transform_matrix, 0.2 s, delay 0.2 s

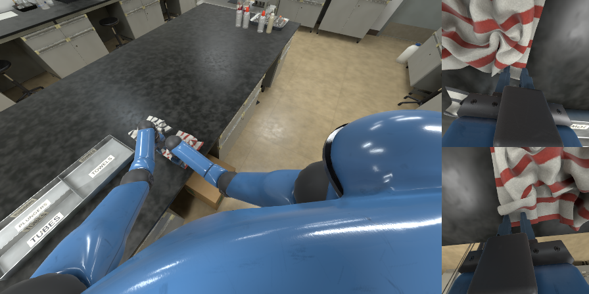R 511 45 794, 0 0 -100, 66 -75 0, 23. L 651 150 794, 0 0 -100, -55 83 0, 24. Base. Head -21 59. Camera 92 -25 1590, 48 -19 -86, -36 -93 0
right matrix: 0.749 0.662 0.000 0.511 0.662 -0.749 -0.001 0.045 -0.001 0.001 -1.000 0.794; gripper: 0.023
left matrix: -0.834 -0.552 0.000 0.651 -0.552 0.834 -0.001 0.150 0.000 -0.001 -1.000 0.794; gripper: 0.024
base: 0.000 0.000 0.000
head: -0.372 1.030

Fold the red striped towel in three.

right matrix: 0.749 0.662 0.001 0.511 0.662 -0.749 -0.001 0.044 0.000 0.002 -1.000 0.790; gripper: 0.020
left matrix: -0.834 -0.552 0.002 0.651 -0.552 0.834 0.000 0.149 -0.002 -0.001 -1.000 0.790; gripper: 0.020
